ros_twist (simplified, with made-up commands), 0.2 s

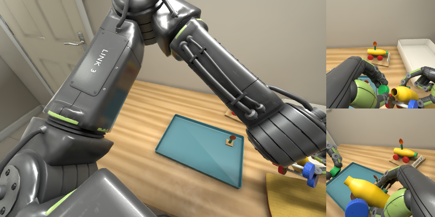R 460 -152 979, -41 65 -64, 85 52 -2, 34, tips 15 21 124, 24 71 125, 6 70 125, -10 42 56, -22 41 51. L 420 -75 1056, 30 -54 -79, -87 -49 0, 14, tips 15 -31 124, 24 -58 125, 7 -62 125, -10 -43 56, -22 -41 51. Base. Camera 88 47 1348, 57 44 -69, 61 -79 0

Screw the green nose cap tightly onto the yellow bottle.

right_twist: {linear: {x: 0.001, y: 0.002, z: 0.000}, angular: {x: 0.00, y: 0.00, z: 0.00}}
right_gripper: {position: 0.020}
right_thumb: {thumb_x: 0.000, thumb_y: 0.000, thumb_z: 0.000}
right_index: {index_x: 0.000, index_y: 0.000, index_z: 0.000}
right_middle: {middle_x: 0.000, middle_y: 0.000, middle_z: 0.000}
right_ring: {ring_x: 0.000, ring_y: 0.000, ring_z: 0.000}
right_little: {little_x: 0.000, little_y: 0.000, little_z: 0.000}
left_twist: {linear: {x: 0.013, y: -0.042, z: 0.000}, angular: {x: -0.07, y: -0.03, z: 0.13}}
left_gripper: {position: 0.000}
left_thumb: {thumb_x: 0.000, thumb_y: 0.000, thumb_z: 0.000}
left_index: {index_x: 0.000, index_y: 0.000, index_z: 0.000}
left_middle: {middle_x: 0.000, middle_y: 0.000, middle_z: 0.000}
left_ring: {ring_x: 0.000, ring_y: 0.000, ring_z: 0.000}
left_little: {little_x: 0.000, little_y: 0.000, little_z: 0.000}
cmd_vel: {linear: {x: 0.000, y: 0.000}, angular: {z: 0.00}}
